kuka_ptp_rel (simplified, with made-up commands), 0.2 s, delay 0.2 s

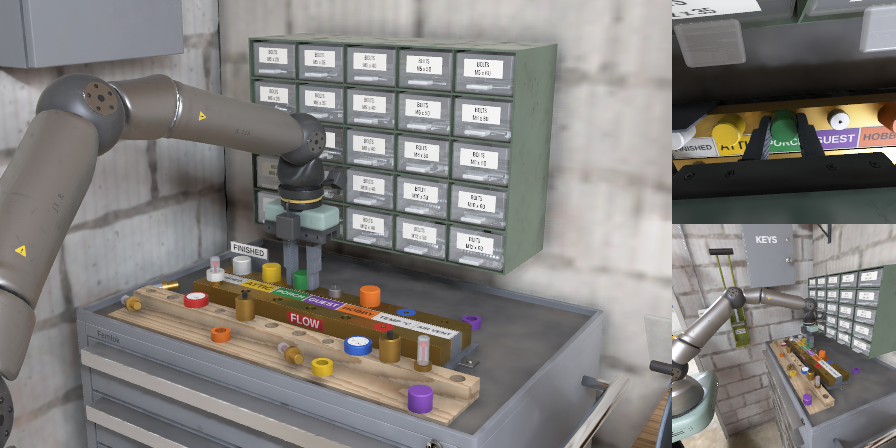R joints -28 51 -44 69 34 73 -13, 676 57 43, 1 0 -100, -2 -100 0, 29. Torso joints 537. Camera -329 -656 493, 81 52 -28, 54 -84 0

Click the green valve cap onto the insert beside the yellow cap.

PTP_REL {A1 -0.07, A2 0.03, A3 0.09, A4 0.33, A5 0.03, A6 -0.34, A7 -0.06}
GRIP(22.8)
